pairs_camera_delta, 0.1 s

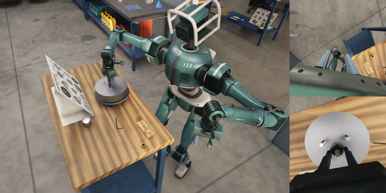R -223 -93 1323, -1 75 66, 49 58 -65, 40. L 253 207 883, -1 74 67, -97 -18 19, 46. Base. Camera 947, 1 -75 -67

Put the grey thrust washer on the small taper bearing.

R: position x=+0 y=-1 z=-1 rotation rx=+0.0 ry=+0.1 rz=+0.0 grip=+8 | L: position x=+0 y=+0 z=+0 | base forward=+0 left=+0 turn_left=+0.0
